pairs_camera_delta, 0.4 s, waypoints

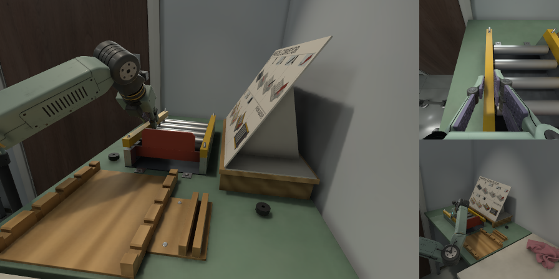R -192 -63 655, 1 40 92, 99 10 -6, 17. Base. Camera 268, 7 -93 -36

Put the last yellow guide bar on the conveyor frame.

position x=+0 y=+4 z=+1 rotation rx=-0.2 ry=+0.0 rz=-0.1 grip=-10 | base forward=+0 left=+0 turn_left=+0.0
